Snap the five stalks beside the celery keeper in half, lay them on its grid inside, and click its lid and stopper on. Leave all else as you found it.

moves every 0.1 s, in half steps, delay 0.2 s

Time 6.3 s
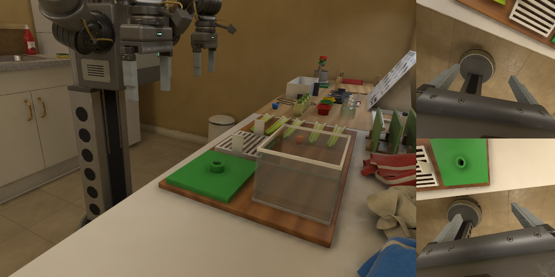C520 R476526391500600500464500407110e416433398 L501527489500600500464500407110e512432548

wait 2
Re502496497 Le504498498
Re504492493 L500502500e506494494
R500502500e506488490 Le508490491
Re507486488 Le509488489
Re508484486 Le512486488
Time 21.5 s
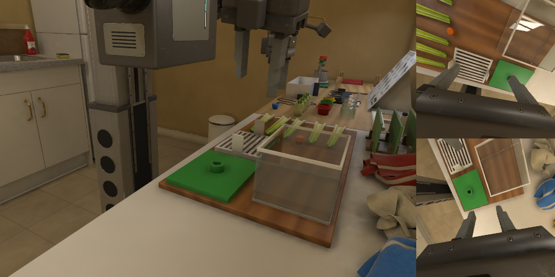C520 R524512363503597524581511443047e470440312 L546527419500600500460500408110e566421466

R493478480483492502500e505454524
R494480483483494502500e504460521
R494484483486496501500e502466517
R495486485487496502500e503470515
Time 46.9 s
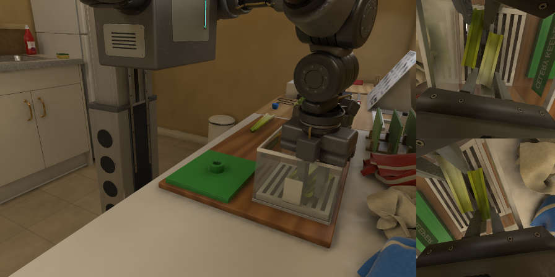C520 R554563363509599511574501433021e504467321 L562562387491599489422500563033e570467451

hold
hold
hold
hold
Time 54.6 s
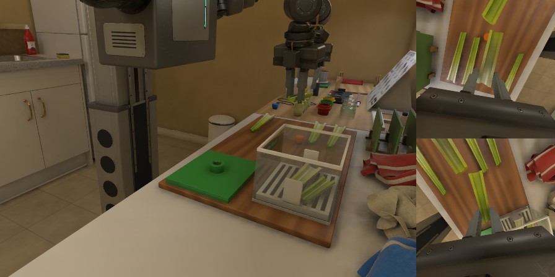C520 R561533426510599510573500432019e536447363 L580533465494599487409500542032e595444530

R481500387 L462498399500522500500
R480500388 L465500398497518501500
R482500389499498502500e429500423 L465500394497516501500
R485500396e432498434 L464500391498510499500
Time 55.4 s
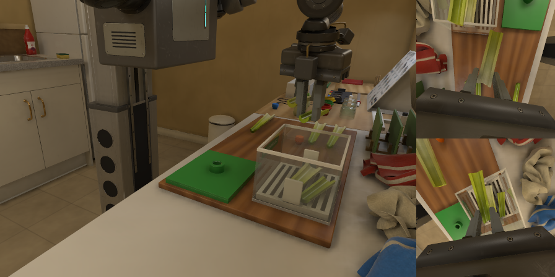C520 R554533381509599511575501434019e511448329 L566533423491599489422499562032e589444486

R498500443 L463500402
R502506457 L466506415
R504518470 L474518438
R505540484 L485542463
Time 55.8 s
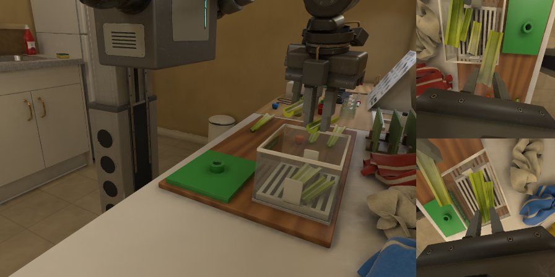C520 R553533368509599511575501434019e502449323 L558532401491599489422499563032e579445466

R503566495 L495570485
R502588501 L499592497
R501594503e513556498 L500598500
R500584500e510548499 L500588500
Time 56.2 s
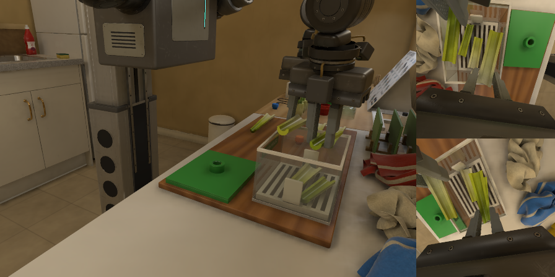C520 R554541363509599511575501433019e502454321 L554541392491599489422499563032e573452457

R497564501 L500568500
R499540502 L499542502
R501524503 L499526502
R501512503501500498510 L501512503500500500510
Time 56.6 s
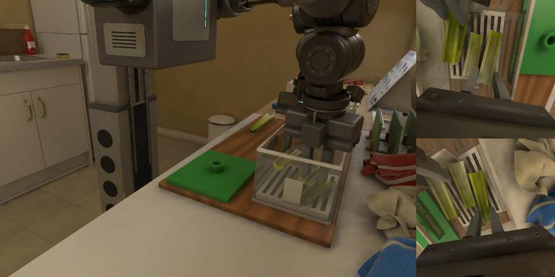C520 R554557363508599511575501433019e504464321 L554558392490599489422499563032e573464455

R500504500501500498508 L502506501500500500508
R498500499 L500502500
R500500500
hold
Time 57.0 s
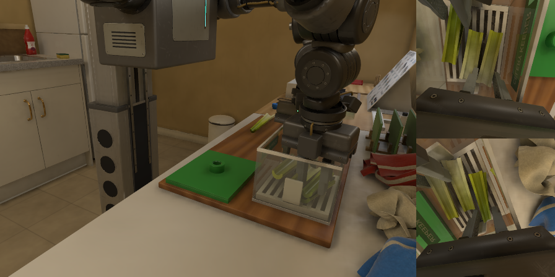C520 R554561363509599511575501433029e504467321 L554562392491599489422500563040e573467454

hold
hold
hold
hold
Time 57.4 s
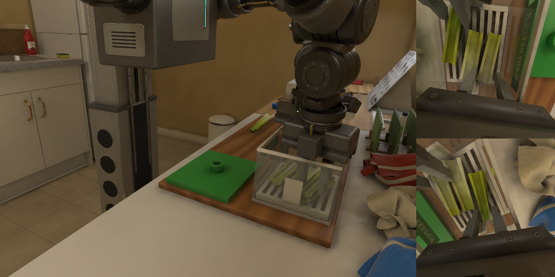C520 R554561363509599511575501433027e504467321 L554562392491599489422500563040e573467454

R500482500 L499482502
R500462500 L499462502e497466501
R500434500 L500432500
R498416503 L501412503
R503404511e496436507 L506402510
R507408520499498502500e505436515 L513406521
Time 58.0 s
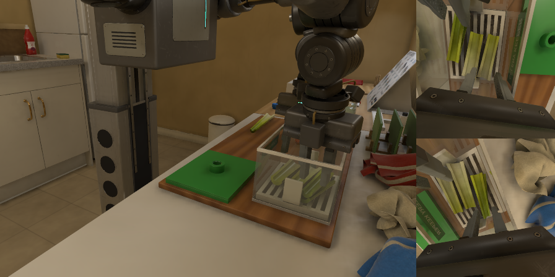C520 R554554363509599511575501434027e503463321 L554555392491599489422500563040e573461455

R514432536e519452523 L522428538500498500500
R519456551499496502500e532470528 L530454555
R525480568500494500500e546484536 L541480573502496501500
R529492580500492500500e557490545 L549494587502494501500
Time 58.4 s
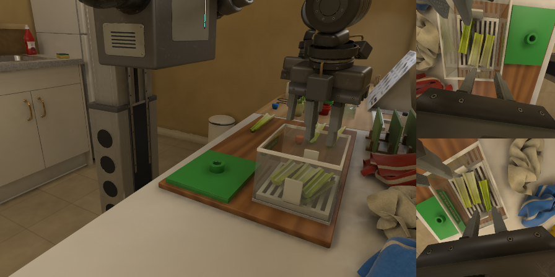C520 R555537367509599511575500434027e504451323 L556537396491599489422500562040e576448461

R533502589500492500500e565496555 L554500597500494500500
R536500593500492500500 L555500600500494500500
R535500595500492500500 L556500602500494500500
R534500596500492500508 L555502604502494501508e537496603
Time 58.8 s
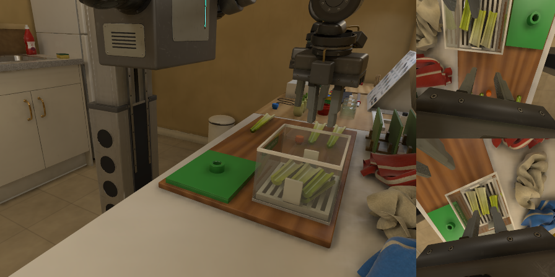C520 R561534382509599511578500438027e514449332 L565534412492599488420500559040e586446477

R533500594500492500500 L556500602502494501500e530496606
R533500594500492500500 L556500602502494501500e523494606
R533500594500492500500 L556500602500494500500e516496607
R535500595501492498500 L556500602500494500500
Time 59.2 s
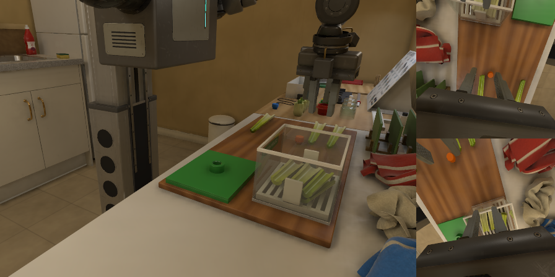C520 R568534401508599511581500442034e527449346 L576534433492599488417500556047e593445498

R535498595501494498500 L556500602501494498500
R535500595501492498500 L556500602501494498500
R532510591500492500500e535504590 L555510600500494500500
R532524588500492500500e532512591 L554524597502494501500
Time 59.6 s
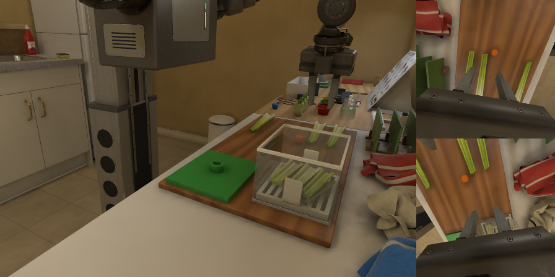C520 R575534420507599512584500446035e537449363 L588535454492599488415500552048e596445520

R531546581500494500500 L549548589502494501500
R526568571500494500500 L543568576
R521586559 L536586565501496498500e499550548
R518590548501496498500 L530588552e501552531
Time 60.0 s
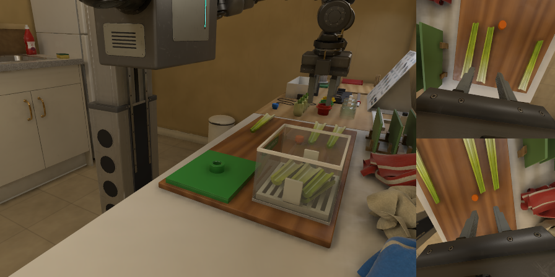C520 R581539438506599512587501451035e544452381 L598539473493599488413500549048e595449539

R513576533 L520574537500498500500e501542519
R507554520 L512554523500498500500
R504526509 L506526510
hold
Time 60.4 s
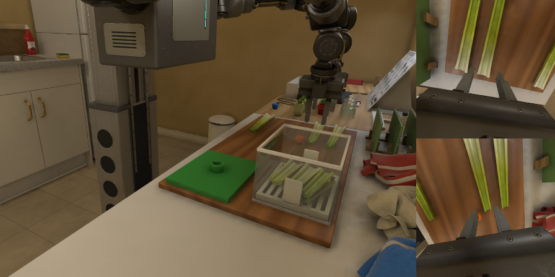C520 R585557449506599512589501453035e547467395 L605557485493599488412499547048e595460546

R498500499
hold
hold
R499516497 L499516497
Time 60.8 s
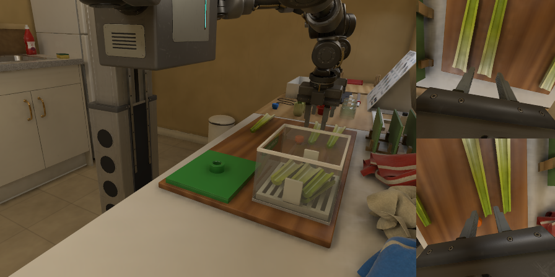C520 R585559450506599513588500453035e547468395 L605559486493599488412500547048e595461547

R499534495 L496532495
R499544495 L496542495
R502542497 L499542495
R501530498 L499532497
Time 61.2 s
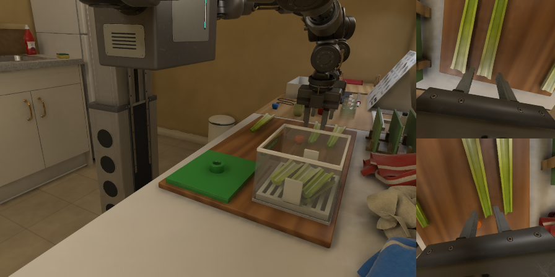C520 R585563449506599513588501453035e547470395 L605562486493599488412500547048e595463546

R498518499498498499481 L499518502500500500482
R497508501 L499508502
R499504502
hold
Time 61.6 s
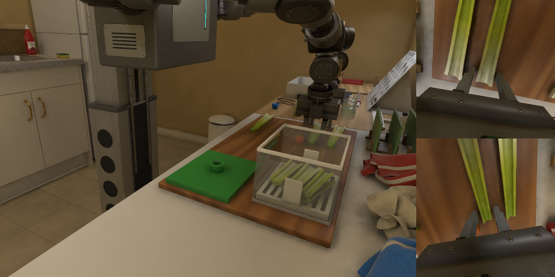C520 R585569449506599512589500454035e547475396 L604569485493599488412499547048e596467544

L501500498
hold
hold
hold
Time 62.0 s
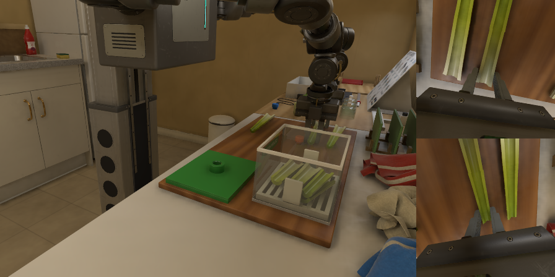C520 R585569449506599512589500454021e547475396 L604569485493599488412499547034e596468544

hold
R500484500 L500482500
R499462495500502500500 L498462496
R488434477500506500500e499446462 L488432477498494499500
R476416458502514501500e492434435 L476414458500488500500
R469402442502518501500 L469402442500482500500
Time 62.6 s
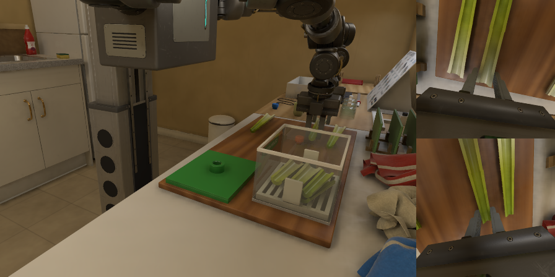C520 R585565448506599512589500454021e547473395 L604565485493599488412500547034e596466545

R465404438502520501500 L467404441502480501500e500440465
R470416445500522500500 L470416452500478500500e497444470
R472434458500524500500 L477434468500476500500e495454476
R478460478499520502500 L485460486500478500500
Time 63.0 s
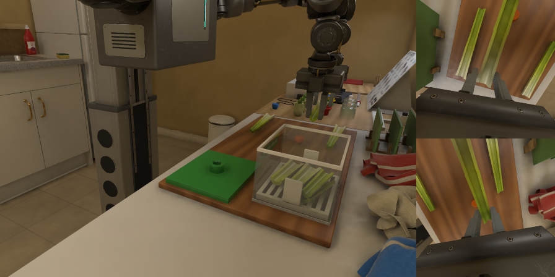C520 R579546437508599512584500445022e545459381 L598546474495599487408500538035e596455540

R488474493499512502500 L490476497499488502500
L496490500499494502500
hold
R500500500 L500500500
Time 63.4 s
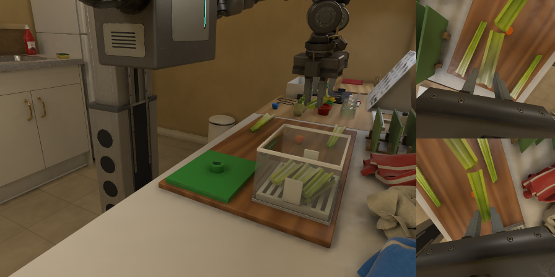C520 R575538433509599510577500436021e542452374 L595538471496599487404500527034e595448538

hold
hold
R497488494 L497488494500502500500
R493476484 L494478483500506500500
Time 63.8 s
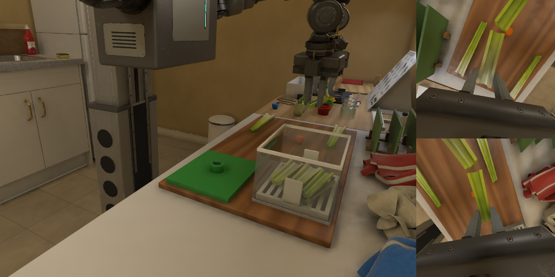C520 R575538433509599510577500436021e542452374 L595538471496599487404500526034e595448538

R485472466500502500500 L486474464500512500500
R479478448 L479478448501518498500
R473486428502502501500 L473486428501522498500
R468494412502502501500 L468494412500526500500
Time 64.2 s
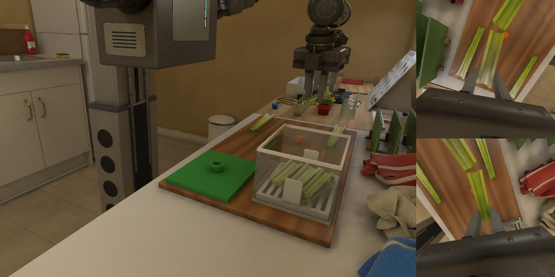C520 R573533427509599510576500435021e539449368 L593533465495599487406500533034e595445532

R464500400e452496409 L464500400500526500500e500492398
R461502393500502500500e444496406 L462500392498526499500e492492391
R457500391500504500500e436498407 L458498390498524499500e485494387
R456500393e432502411 L458498390500522500500e480500388
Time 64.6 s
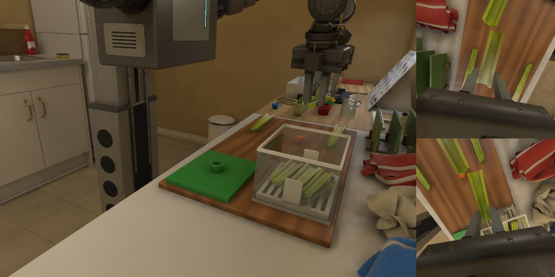C520 R566533408509599511575500434021e530448350 L587533446493599488413500550034e595443512

R461498396e429502419 L458500390500520500500e475502388
R466500401e430502429 L457500391500516500500e468504393
R472500409 L456500393e463506397
R476500419500502500500 L455498395498504499500e457506400
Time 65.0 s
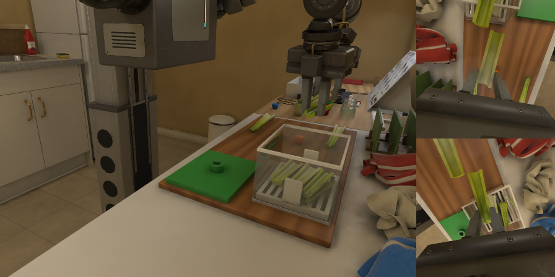C520 R559533389510599511574500433021e519449337 L579533426492599489420500560034e592444495

R483498427 L454498396e451508402
R484500433 L452500395e442508401
R488500442 L454500401
R492502454 L457502415
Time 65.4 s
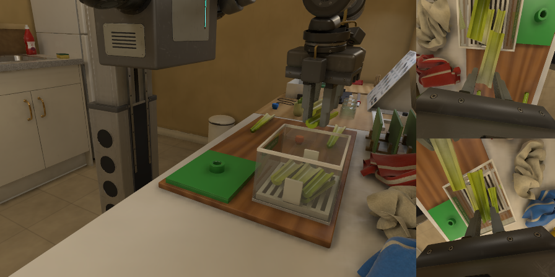C520 R555533373510599511574500433021e507449326 L570533405492599489422500563034e584445474

R496508467 L468508437
R499518481 L477522456
R501542491 L492548479
R501566498 L498574492
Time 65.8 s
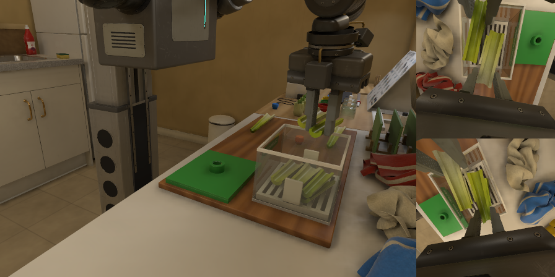C520 R553534364510599511574500433021e500451321 L562534389492599489422500563034e572447457

R502582501 L501594498
R502582501 L500594500
R500568500 L499578502
R500548500e506526501 L499554502e499532495
